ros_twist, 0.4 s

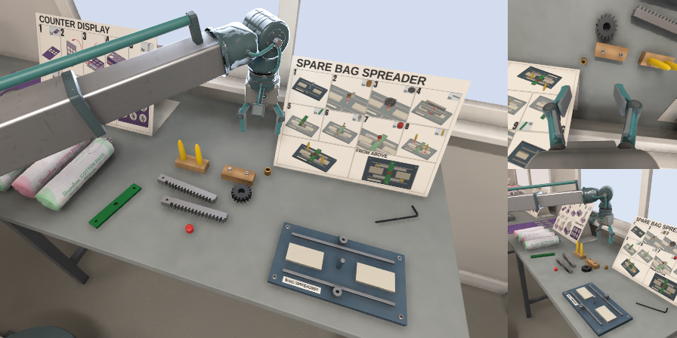R 702 -587 158, 0 0 -100, -21 98 0, 71. Base. Camera 178 -721 617, 64 18 -75, 29 -96 2

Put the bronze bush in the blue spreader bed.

twist: {linear: {x: -0.005, y: -0.010, z: -0.029}, angular: {x: 0.02, y: -0.01, z: -1.69}}
gripper: {position: 0.065}
cmd_vel: {linear: {x: 0.000, y: 0.000}, angular: {z: 0.000}}
